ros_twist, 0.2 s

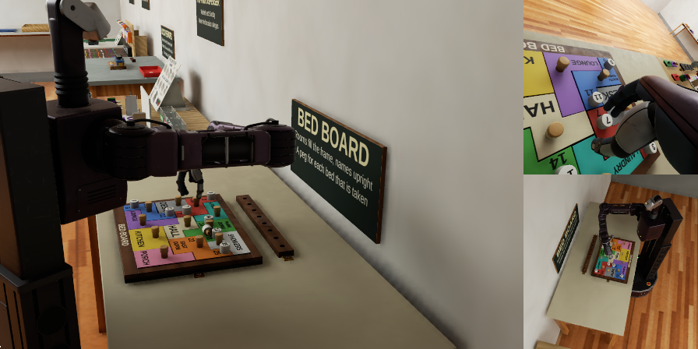R 407 72 101, -2 -1 -100, -12 99 0, 38, tips 12 14 105, 20 65 106, 5 64 105, -8 34 56, -17 33 50. Base. Camera -529 -1068 641, 69 65 -32, 68 -73 0

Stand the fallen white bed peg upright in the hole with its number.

twist: {linear: {x: -0.029, y: -0.085, z: -0.001}, angular: {x: 0.01, y: -0.01, z: 0.72}}
gripper: {position: 0.037}
thumb: {thumb_x: 0.000, thumb_y: 0.000, thumb_z: 0.000}
index: {index_x: 0.000, index_y: 0.000, index_z: 0.000}
middle: {middle_x: 0.000, middle_y: 0.000, middle_z: 0.000}
ring: {ring_x: 0.000, ring_y: 0.000, ring_z: 0.000}
little: {little_x: 0.000, little_y: 0.000, little_z: 0.000}
cmd_vel: {linear: {x: 0.000, y: 0.000}, angular: {z: 0.00}}
